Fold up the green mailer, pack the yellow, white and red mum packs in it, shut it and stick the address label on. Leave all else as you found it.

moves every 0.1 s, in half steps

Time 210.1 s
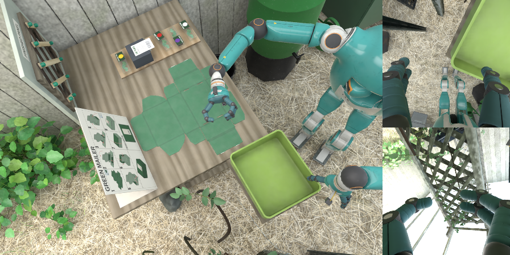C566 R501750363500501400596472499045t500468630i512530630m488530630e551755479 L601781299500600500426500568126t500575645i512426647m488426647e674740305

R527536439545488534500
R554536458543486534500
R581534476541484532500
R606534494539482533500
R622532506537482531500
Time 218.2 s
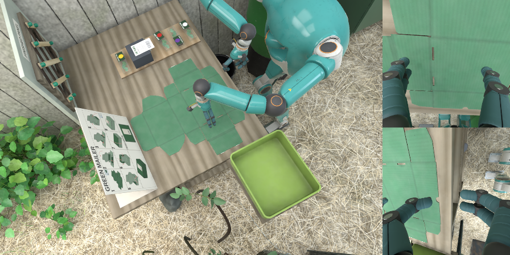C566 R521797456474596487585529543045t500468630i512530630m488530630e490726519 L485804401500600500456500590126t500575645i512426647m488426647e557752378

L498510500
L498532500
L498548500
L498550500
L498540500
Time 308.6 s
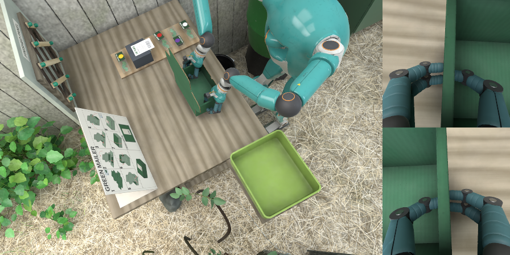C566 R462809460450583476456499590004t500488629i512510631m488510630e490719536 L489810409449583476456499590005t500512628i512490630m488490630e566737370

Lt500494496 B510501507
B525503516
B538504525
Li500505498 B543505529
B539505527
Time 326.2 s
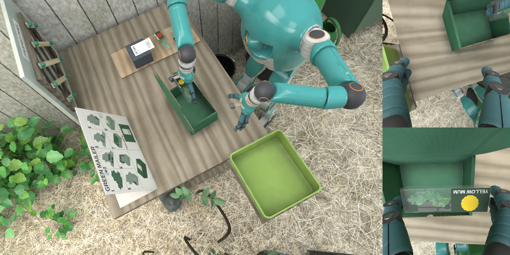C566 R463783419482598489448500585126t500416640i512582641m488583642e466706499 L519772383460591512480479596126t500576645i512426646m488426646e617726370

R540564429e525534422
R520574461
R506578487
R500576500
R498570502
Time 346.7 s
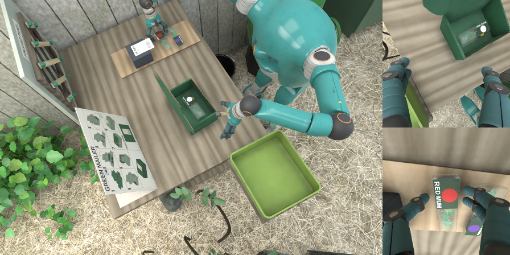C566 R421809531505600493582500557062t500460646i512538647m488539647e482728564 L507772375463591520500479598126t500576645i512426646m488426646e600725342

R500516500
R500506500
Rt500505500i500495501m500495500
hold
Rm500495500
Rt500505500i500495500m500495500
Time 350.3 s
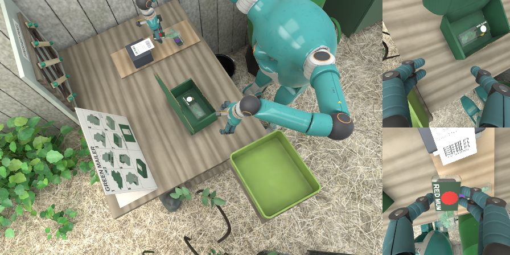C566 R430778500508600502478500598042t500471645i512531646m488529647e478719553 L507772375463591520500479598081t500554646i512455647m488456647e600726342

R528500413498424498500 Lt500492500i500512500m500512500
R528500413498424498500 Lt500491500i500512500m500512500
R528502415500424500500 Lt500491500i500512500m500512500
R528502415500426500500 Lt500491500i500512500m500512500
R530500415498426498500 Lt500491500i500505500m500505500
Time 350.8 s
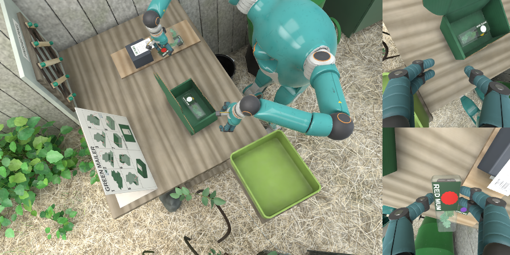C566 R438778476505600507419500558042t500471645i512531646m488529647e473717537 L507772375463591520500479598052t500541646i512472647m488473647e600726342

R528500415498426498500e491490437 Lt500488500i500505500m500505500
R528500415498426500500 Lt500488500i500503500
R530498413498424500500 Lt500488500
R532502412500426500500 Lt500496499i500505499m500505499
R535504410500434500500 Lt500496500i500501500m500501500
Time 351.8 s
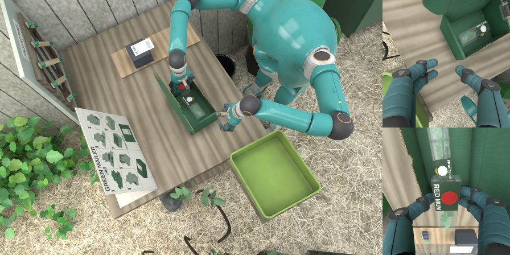C566 R461781422496600508413500451042t500471645i512531646m488529647e474718494 L507772375463591520500479598032t500525646i512477647m488477647e600726342

R557534394498486500500e530528401
R551548406498494500500e535532408
R535560434
R521566463
R508560487
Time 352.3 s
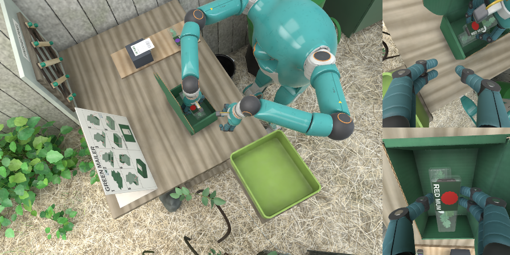C566 R471796403495600508415500447042t500471645i512531646m488529647e481727473 L507772375463591520500479598032t500525646i512476647m488477647e600725342

R502548498
R500532500
R500520500t500506499m500490498
Rt500502500i500499500m500497500
Rt500499500i500501500m500501500
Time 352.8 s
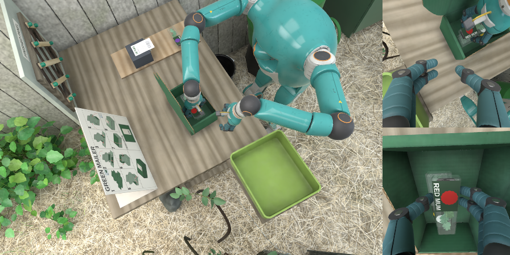C566 R471802403495600507415499447043t500470646i512531646m488529647e481731472 L507772375463591520500479598032t500525646i512476647m488477647e600725342

Rt500498500i500503500m500503500
Rt500497500i500504500m500504500
Rt500496500i500505500m500504500
R500502500t500492500i500505500m500506500
Rt500491500i500502501
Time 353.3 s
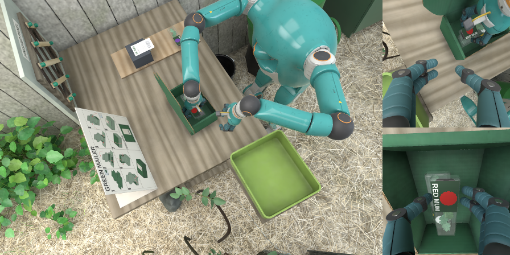C566 R471803403495600507415500447053t500465645i512536646m488534647e480732472 L507772375463591520500479598032t500525646i512476647m488477647e600725342

Rt500492500
Rt500494500
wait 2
Rt500499500
hold
Rt500500501i500501500
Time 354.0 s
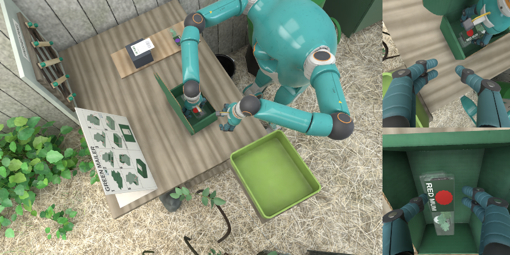C566 R471803403495600507415500447060t500459645i512536647m488537647e480732472 L507772375463591520500479598032t500525646i512476647m488477647e600725342

R500494500t500501501 L498498500500502500500
R498462500 L490486498494516501500
R498426502t500503500i500495500m500496500 L479474495490532499500
R496412513498500498500t500512500i500488500m500488500 L473470496488538500500
R490414528496500499500i500487500m500487500 L473470496486538500500
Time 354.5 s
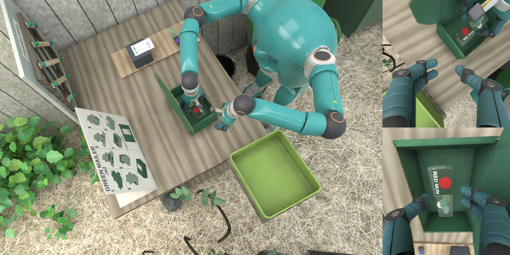C566 R471787405496600506415500447048t500466646i512531647m488531647e481725474 L502767374468592521523486596032t500525646i512476647m488477647e594725343

R484420553492500497500t500512499i500494499m500494499e480448570 L473470496486538500500e477498505
R479426576489500496500i500496499m500495499 L473470496486538500500e458488514
R471432589487500496500i500497499m500497499 L473468496486538498500e454488517
R463438592485500494500t500505499i500494499m500494499 L473470496488538498500e454494517
R452434586483500494500t500501500i500499500m500499500 L473468494488538500500e458492518
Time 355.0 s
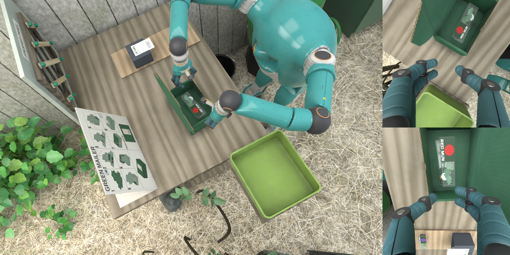C566 R463768427499600493415496448029t500476645i512522646m488522646e474714501 L495758372476595520556497583032t500525646i512476647m488477647e582722347

R439438582485500494500t500504500i500498500m500498500 L475470494486538500500e459490520
R427438569485500494500t500499501i500502501m500502501 L475468496486538502500e459488522
R418440559485502494500 L473470494488536502500e457488525
R412448545485502496500 L464476489488534500500e450486532
R411450527488500498500 L456476486490530499500
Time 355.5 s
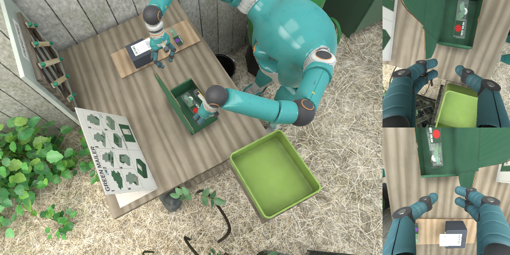C566 R444753442503598479414492449030t500476646i512523647m488524647e472714520 L488751371481597517579505561032t500525646i512476647m488477647e570719354

R420476496493500497500t500499500 L444490478494518499500
R430494466 L433498470496506501500
R441500454 L435502469
R465500471500500502500 L461502482
R489500492 L489498494
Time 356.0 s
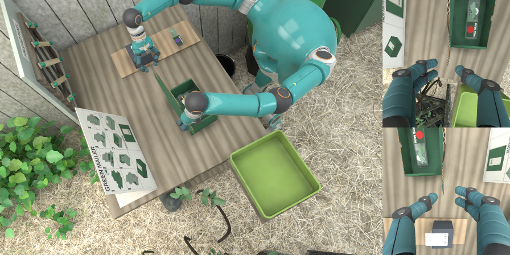C566 R427750437505597476414492449031t500475646i512524647m488524647e472716502 L473750364483597516584506554032t500525646i512476647m488477647e553719366

hold
hold
L498502498500500500500
hold
R502518498502500498500t500503499i500498499m500498499 L498518502502502498500t500496499i500502500m500502500
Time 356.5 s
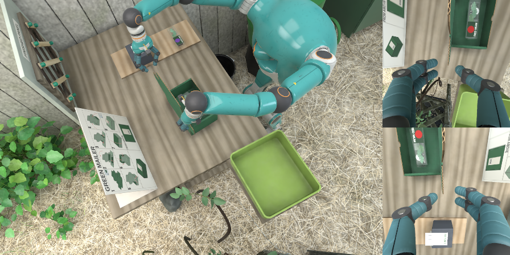C566 R427750437505597476414492449031t500475646i512524647m488524647e472716502 L473750364482597515584507554032t500525646i512476647m488477647e553719367

R505548491503498493500t500506498i500495499m500495499 L495548509503502495500t500493498i500504499m500505499
R506564487504498489500t500505500i500495500m500495500 L492564511503502493500t500494500i500505500m500505500
R504556487507498491500 L491558509505502493500t500496500i500505500m500505500
R505546491505500493500t500503501i500496500m500496500 L493546509505500493500t500497501m500504501
R507542493503500493500t500504500i500495500m500495500 L495540509503500493500t500497500i500504500m500504500
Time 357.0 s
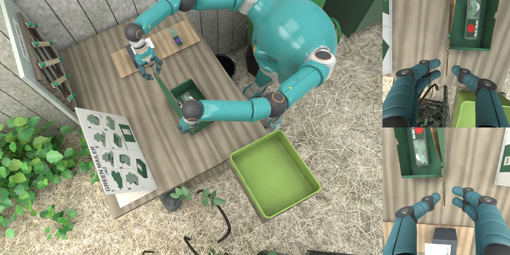C566 R428764434512597481415501448020t500481645i512518646m488518646e470723499 L472764367489597519585499553019t500518645i512482646m488483647e550726366

R505530495501500496500t500506498i500495499m500495499 L497530507501500496500t500494498i500504499m500504499
R501514496502500498500t500502500i500498500m500498500 L498514502502500498500t500498500i500503500m500502500
Rt500506498i500496499m500496499 L500502500t500495498i500504499m500505498
Rt500498501i500501500m500501500 Lt500501501i500500501m500500501
R500500502t500504499i500496499m500496499 Lt500496499i500503499m500504499
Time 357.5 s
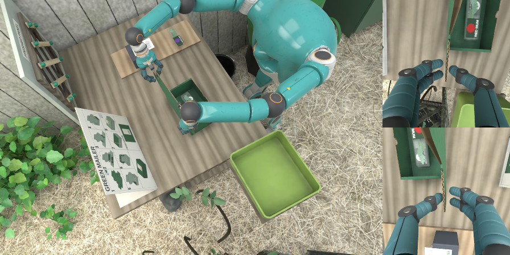C566 R429767433514597482415503448011t500486644i512514646m488514646e470725497 L471767368490597520585497553011t500514645i512486646m488487646e549728366

Rt500510496i500491497m500491497 Lt500499501i500502501m500501501
Rt500518491i500485494m500485494 Lt500497501i500504500m500504500
Rt500516492i500487495m500487495 Lt500497501i500504501m500504501
Rt500513494i500489496m500489496 Lt500496500i500505500m500505500
Lt500495500i500505500m500505500
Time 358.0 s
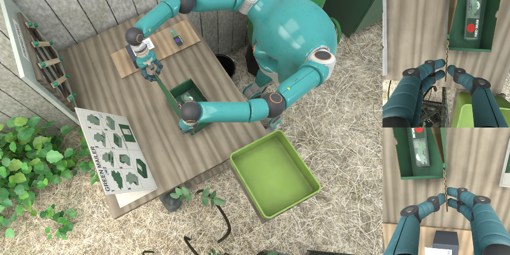C566 R429767434514597482415502448000t500493642i512507644m488508644e470725498 L471767368490597520585497553002t500510645i512491647m488491647e549728366

Rt500513494 Lt500495500i500506500m500505500
Rt500514493i500489495m500489495 Lt500495498i500504498m500505498
Rm500488495 Lt500488493i500510495m500511494
Lt500481488i500515491m500516491
R502500502500508500500 L502500502500492500500t500480488
R509500505500522500500e496484529 L509500507500478500500i500515493m500516492
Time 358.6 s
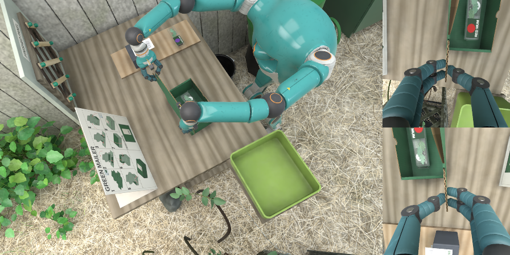C566 R429767434513597482414502450000t500493643i512507644m488508645e470725499 L471767368490597520584498555000t500508645i512493646m488493646e550728366

R515500506500532500500 L512500510500466500500
R517500506500536500500 L512498512500464500500
R517500506500536500500 L512500512500464500500
R517500504500536502500 L510500515498464502500
R519500503500536502500 L510498515498464502500
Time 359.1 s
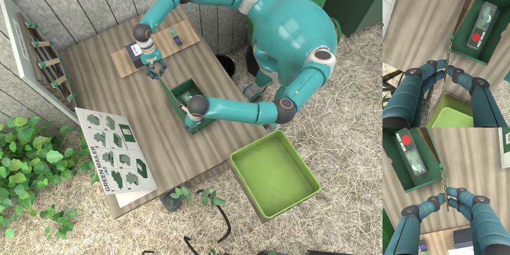C566 R433767435506597478402501480000t500493642i512507644m488508645e469720509 L475767370484598514561499579000t500507644i512494646m488492646e558726359

R518500501500534502500 L509498517500464502500
R518500501498536502500 L509500519500464502500
R520502499498536502500 L507500519498464502500
R520502499498536502500e499494510 L507500519499464504500e516482496
R520502497498536502500e508482515 L505500519501464504500
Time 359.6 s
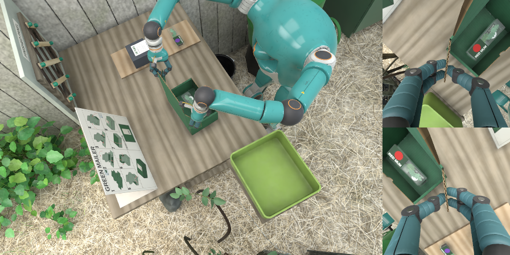C566 R437767436496597477401499514000t500493642i512507644m488508645e470717516 L477767374478597506531501595000t500507644i512494646m488492646e563723356

R520502497496536503500m500486493 L505500519501464504500
R519504495496534503500 L503502520499466504500
R519506495496534503500 L503504520499464506500
R519506495495536505500 L503502522499464506500
R519506495495536505500 L503504520499466506500
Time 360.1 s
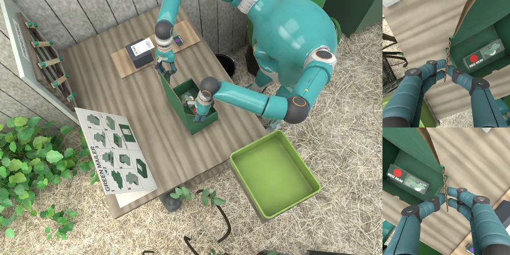C566 R442767435485596477411497546000t500493642i512507644m488508645e472713520 L479768379473596496497503600000t500507644i512494646m488493646e565719356

R519506495495536505500 L503504520499466508500
R517508493495536505500 L501504520499464510500
R517508493493534505500 L501506520499464510500
R517510493491534505500 L501506522499466510500
R518510495491534505500e510482497 L501506520498466512500
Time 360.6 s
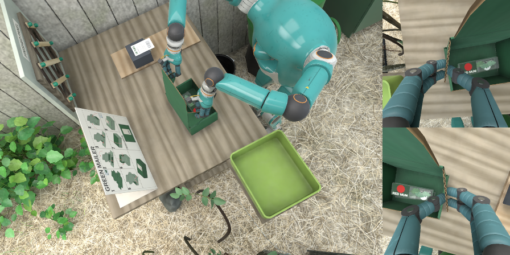C566 R448768434473593477431498573000t500493642i512507644m488508644e474710520 L480769384468594486465502594000t500507644i512494646m488493646e565717357

R519512495489532510500 L503510520496468515500
R520516499488528514500 L507512521494472517500
R523522505485522518500 L513518522493478523500
R524526509481514523500 L517522520488486528500
R524532513480508527500 L521528519484492531500
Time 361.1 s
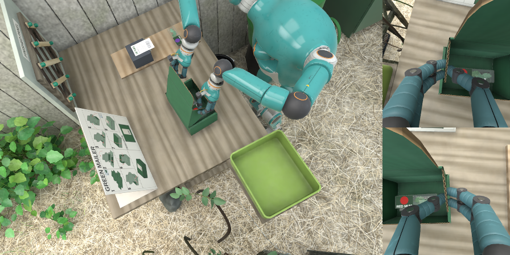C566 R454772435454585473450501587000t500493642i512507644m488508644e476706523 L483773389456585471444499583000t500507644i512494646m488493646e566715358

R522536515480504529500 L523530517482496531500
R520538515480502529500 L522532515482500531500
R518538513482500527500 L520534513482500529500e488510502
R518540510487498522500 L518536513482500527500
R516540510492496515500e489520483 L516538512483502525500
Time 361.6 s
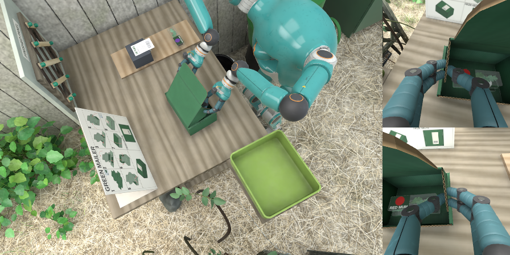C566 R460781438435565461451503587000t500493642i512507644m488508645e474710523 L489781393435563457444498583000t500507644i512494646m488493646e564718358

R512540510499496506500 L515538508486504516500
R507538509508494499500 L513536506491506507500
R501524508510494497500 L504518501497506496500
R492500503508494499500 L497494494502506484500
R488480500508494499500 L491472491507506479500
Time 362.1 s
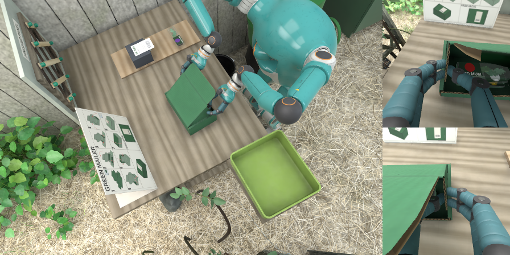C566 R462786440436565459446500584000t500492643i512507644m488507644e473712523 L492787394431558457448501585000t500508644i512494646m488493646e562722357

R483474496509496493500m500488495 L488468490513502476500e534458495
R485478496507498491500 L491474491511500480500e524468498
hold
hold
hold
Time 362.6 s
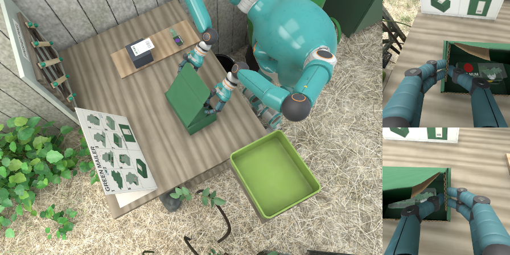C566 R460782439440569460445499583000t500492643i512507644m488506645e474709526 L490782393438569462450502586000t500508645i512494646m488493646e566717357

R496500501502500502500 L502498498
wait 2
Rt500508496i500495498m500495497
Rt500500501i500499500m500499500
Rt500499500i500501500m500502500
Rt500498500i500503500m500503500
Rt500497499i500504500m500504500
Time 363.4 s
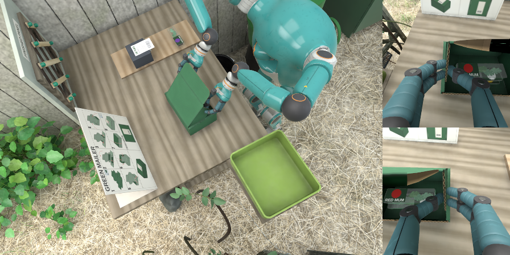C566 R460782439439569461445498583003t500489644i512509644m488508645e474709525 L490782393438569462449502586000t500508645i512494646m488493646e566716357

Rt500493500i500507501m500508501
Rt500491501i500508502m500509502
Rt500491502i500507502
Rt500496501i500505501m500505501
Rt500499501
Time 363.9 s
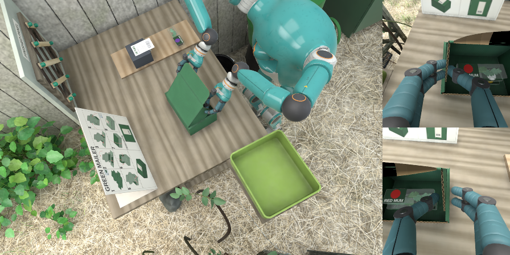C566 R460782439439569461445498583021t500479645i512518646m488517646e474709525 L490782393438569462449502586000t500508644i512494646m488493646e567716357

R505492505503502493500i500502500m500502500
R516478514510506482500
R525468519513508476500 L500500500
R527466518514508474500e520468515
R504470540509504476500t500497500i500503500m500503500e517488548
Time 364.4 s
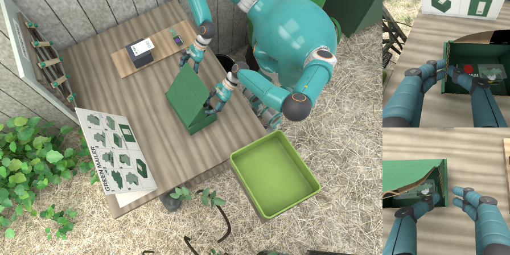C566 R465775444452582471449500586022t500480646i512519646m488519646e478704528 L490782393438569462449502586000t500508644i512494646m488493646e567716357

R465474576499500480500e514522611
R452472588498490486500t500498500
R468464567507476495500
R491454532521460507500
R513446504533448517500e504492497
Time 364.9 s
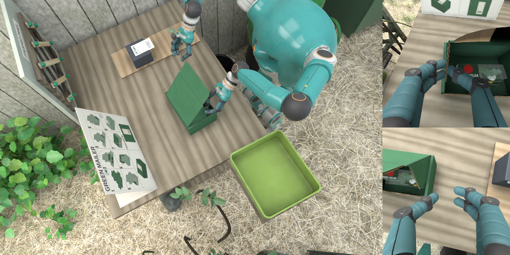C566 R458766460462587470431495573027t500477646i512522646m488522646e482709552 L490782393438569462449502586000t500508644i512494646m488493646e567716357

R528442486535440521500e494490473
R537446474538438523500e492480459 Lt500481490i500513494m500517491
R542452457536436525500e495466440
R549460438534436525500e501456423
R557468421534436525500e496466406
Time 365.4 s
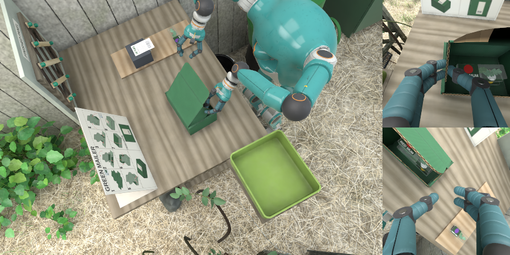C566 R470752449457587475410460515027t500477646i512522646m488522646e481702539 L490782393438569462449502586000t500508645i512494646m488493646e567716357

R563472404532434526500e496474389
R565478395530434524500e507472384
R569478391528434524500e521468384
R554484415521450519500
R525492462510476511500
